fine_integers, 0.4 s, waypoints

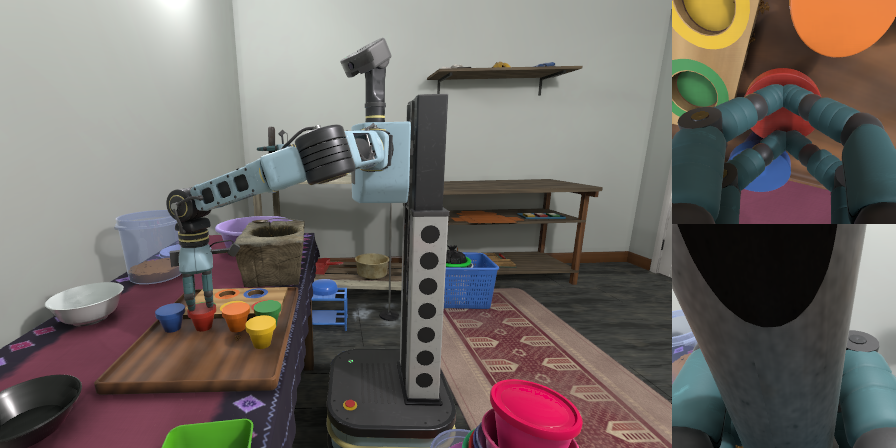R 520 -326 1078, 95 31 -4, 31 -95 0, 0, tips 19 12 115, 19 -17 84, -19 -20 80, -19 10 103. L 457 437 775, 1 1 -100, -39 92 0, 0, tips 19 4 129, 19 -5 130, -19 -3 130, -19 6 130. Base. Camera 118 1118 1106, 5 -97 -22, -100 -5 -2
52011,-32575,107777,-21002,-3338,-20079,0,1857,1247,11452,1857,-1689,8375,-1857,-2032,8031,-1857,1038,10288,45653,43659,77503,-6308,30660,58,0,1864,372,12946,1857,-525,12954,-1857,-288,12990,-1857,616,12993,0,0,0

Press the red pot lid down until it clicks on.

52376,-32093,107924,-21332,-3414,-19819,0,1857,2475,10420,1857,-2096,8473,-1857,-2326,8434,-1857,1828,9151,45540,43861,78699,-6323,30776,28,0,1865,-2281,11066,1857,3236,9785,-1857,3475,9617,-1857,-3308,9719,9,1,-2
